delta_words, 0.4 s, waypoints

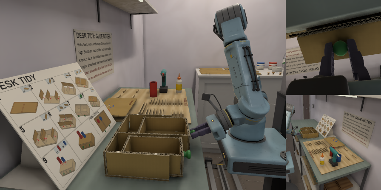R 164 302 625, -89 43 11, -12 0 -99, 21. Base. Camera 1205, -1 26 96, 100 3 0

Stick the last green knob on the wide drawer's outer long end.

R right 0 open 10 B500500500
